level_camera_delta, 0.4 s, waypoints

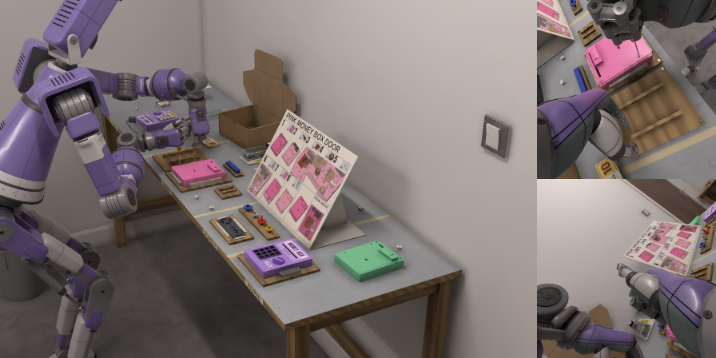R -273 960 2396, 62 -5 78, 77 -11 -62, 0, tips 66 95 80, 23 44 59, 6 42 50, -12 41 47. L -282 1053 2502, -30 82 49, -43 -57 70, 18, tips 15 -24 124, 15 -70 125, 7 -43 74, -10 -40 66. Base. Camera 1122, 0 44 90, 100 0 0

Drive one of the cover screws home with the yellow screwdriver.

R527505472502568499500t499501500i500504497m500504502r500503499 L500500500500500500501t500500500i500501500m500500500r500500499 B500500500
